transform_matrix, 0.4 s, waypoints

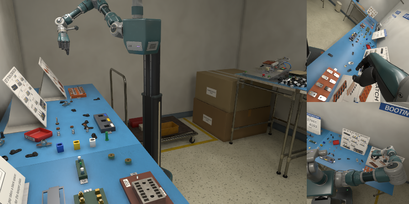R 302 -451 1223, 0 0 -100, 44 90 0, 7, tips 15 31 125, 15 63 125, 6 44 74, -10 40 66, -22 40 59. Base. Camera 1207 1073 1389, -74 -60 -30, -63 77 1
matrix: -0.897 0.443 -0.001 0.302 0.443 0.897 -0.005 -0.451 -0.001 -0.005 -1.000 1.223; gripper: 0.007; thumb: 0.015 0.031 0.125; index: 0.015 0.063 0.125; middle: 0.006 0.044 0.074; ring: -0.010 0.040 0.066; little: -0.022 0.040 0.059
base: 0.000 0.000 0.000

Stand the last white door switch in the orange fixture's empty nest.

matrix: -0.897 0.443 -0.002 0.302 0.443 0.897 -0.005 -0.451 -0.001 -0.005 -1.000 1.224; thumb: 0.015 0.032 0.124; index: 0.015 0.062 0.125; middle: 0.006 0.043 0.074
base: 0.000 -0.060 0.057
